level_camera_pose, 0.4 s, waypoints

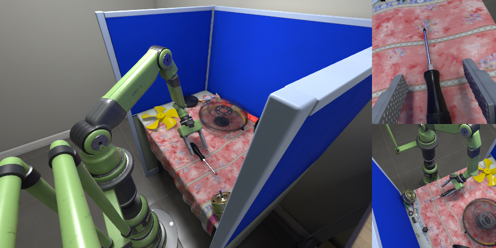R 64 584 490, 40 65 -64, -85 0 -53, 69. Camera 646, 0 65 76, 100 0 0
R516646372540565436415500447069

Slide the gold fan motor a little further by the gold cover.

R524639346535567434412500453090
